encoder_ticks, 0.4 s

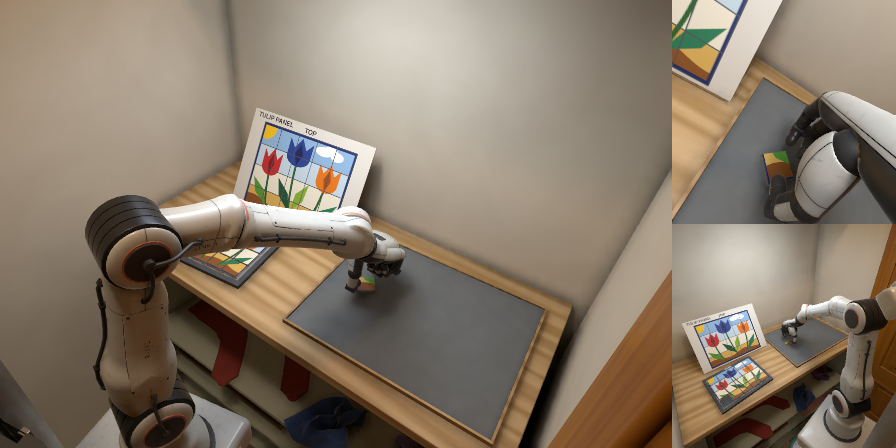R joints 30 2 117 17 32 -40, 573 -217 38, 2 6 -100, 96 -27 0, 31, tips 23 31 157, 23 103 159, 9 62 105, -14 57 94, -30 56 84. Torso joints 357. Base. Camera -213 -435 858, 73 28 -62, 39 -92 4
2389,2074,3375,2243,2409,1589,31,23,31,157,23,103,159,9,62,105,-14,57,94,-30,56,84,357,0,0,2048

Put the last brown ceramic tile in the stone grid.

2453,2141,3298,2373,2618,1150,30,23,31,157,23,103,159,9,62,105,-14,57,93,-30,56,85,357,0,0,2048
